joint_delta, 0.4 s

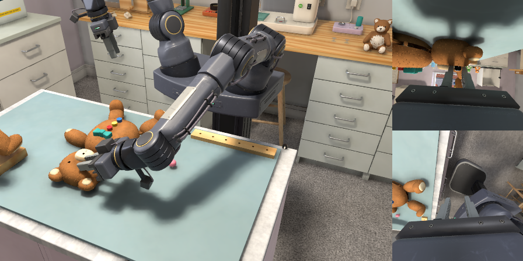R joints 24 -2 16 117 -8 71 57, 302 -255 184, -13 22 -97, -87 -50 0, 33. L joints 1 75 -1 38 50 67 75, 705 4 80, 14 -89 -44, 99 15 0, 19. Torso joints 521. Base. Camera 1127 583 625, -71 -43 -56, -52 85 0

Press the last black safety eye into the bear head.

R500499500500500501500500 L500425467563483579472500 B500500500
